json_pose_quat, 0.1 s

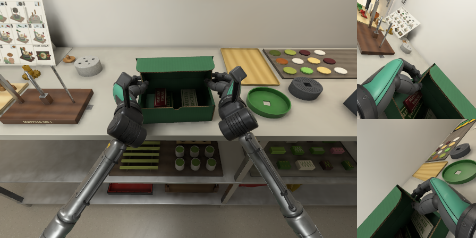R 587 -103 985, 79 56 -25, 57 -82 -3, 6, tips 14 35 124, 25 56 126, 6 56 127, -10 43 56, -22 42 51. L 573 114 984, 87 -44 -24, -45 -90 2, 8, tips 15 -33 125, 24 -58 126, 7 -55 126, -10 -43 56, -22 -42 51. Base. Head 0 41. Camera 132 0 1304, 67 0 -74, 0 -100 0
{"right": {"position": [0.587, -0.103, 0.985], "rotation": [0.195, -0.757, -0.226, -0.582], "gripper": 0.006, "thumb": [0.014, 0.035, 0.124], "index": [0.025, 0.056, 0.126], "middle": [0.006, 0.056, 0.127], "ring": [-0.010, 0.043, 0.056], "little": [-0.022, 0.042, 0.051]}, "left": {"position": [0.573, 0.114, 0.984], "rotation": [0.148, 0.769, -0.174, 0.597], "gripper": 0.008, "thumb": [0.015, -0.033, 0.125], "index": [0.024, -0.058, 0.126], "middle": [0.007, -0.055, 0.126], "ring": [-0.010, -0.043, 0.056], "little": [-0.022, -0.042, 0.051]}, "base": [0.000, 0.000, 0.000], "head": [-0.001, 0.722]}

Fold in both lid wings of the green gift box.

{"right": {"position": [0.581, -0.101, 0.969], "rotation": [0.222, -0.751, -0.257, -0.566], "gripper": 0.000, "thumb": [0.019, 0.047, 0.121], "index": [0.022, 0.046, 0.122], "middle": [0.005, 0.042, 0.120]}, "left": {"position": [0.567, 0.110, 0.969], "rotation": [0.180, 0.767, -0.203, 0.581], "gripper": 0.000, "thumb": [0.017, -0.049, 0.120], "index": [0.022, -0.048, 0.123], "middle": [0.006, -0.046, 0.122], "little": [-0.021, -0.042, 0.051]}}
